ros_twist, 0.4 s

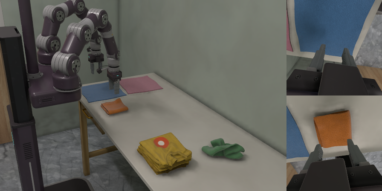R 395 65 912, 0 0 -100, 4 -100 0, 64. L 389 361 930, -1 0 -100, -100 -2 1, 44. Base. Camera -237 -1480 1648, 43 80 -42, 89 -46 3

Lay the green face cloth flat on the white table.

right_twist: {linear: {x: 0.036, y: -0.059, z: 0.014}, angular: {x: 0.00, y: 0.00, z: 0.50}}
right_gripper: {position: 0.061}
left_twist: {linear: {x: 0.030, y: -0.084, z: 0.008}, angular: {x: 0.00, y: 0.00, z: 0.00}}
left_gripper: {position: 0.044}
cmd_vel: {linear: {x: 0.000, y: 0.000}, angular: {z: 0.000}}
